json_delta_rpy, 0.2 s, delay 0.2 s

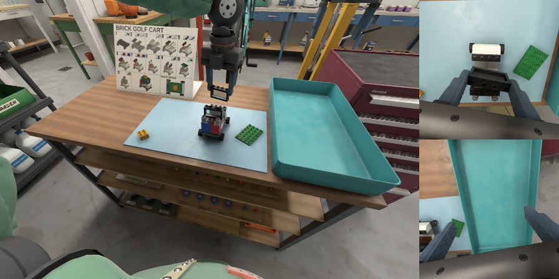R 735 -304 297, 0 0 -100, 0 -100 0, 110. L 614 27 164, 0 0 -100, -37 -93 0, 63. Camera 141 7 416, 69 8 -72, 11 -99 0

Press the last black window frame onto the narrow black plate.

{"right": {"position": {"x": 0.0, "y": 0.1, "z": 0.0}}, "left": {"position": {"x": 2.0, "y": 0.5, "z": -10.6}, "rotation": {"roll": -0.4, "pitch": 0.1, "yaw": 1.7}, "grip": 0.48}}
